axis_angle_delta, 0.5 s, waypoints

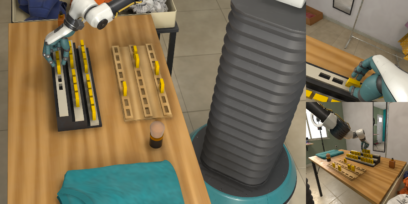R 476 -620 128, 20 17 -96, 58 -81 -3, 19, tips 15 30 125, 24 64 126, 7 64 125, -10 41 60, -21 39 54. Base. Camera 1541 267 1322, -64 -30 -71, -48 87 6

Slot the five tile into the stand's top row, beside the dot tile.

position: -1.5 0.8 3.3; rotation: -0.08 0.06 1.00 10.2; gripper: 2.1; thumb: 0.0 -0.1 -0.1; index: 0.0 0.1 -0.1; middle: 0.0 0.0 0.0; ring: 0.0 -0.1 0.5; little: 0.0 0.0 0.4
base: 0.0 0.0 0.0
